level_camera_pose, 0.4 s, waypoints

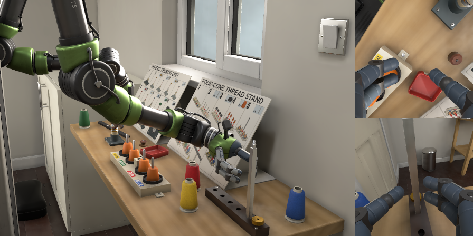R 168 388 890, 33 28 -90, -94 0 -35, 26, tips 0 -22 146, 12 21 147, -12 21 147. L -190 392 1352, 0 100 0, 50 0 86, 42, tips 0 30 145, 12 -29 146, -12 -29 146. Base. Camera 513, 0 27 96, 100 -1 0
R542597472533528410406500465026t500500500i500500500m500500500 L453598588500600500550500586042t500500500i500500500m500500500 B500500500

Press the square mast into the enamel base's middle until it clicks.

R543598469533527409406500466026 Lt500499500
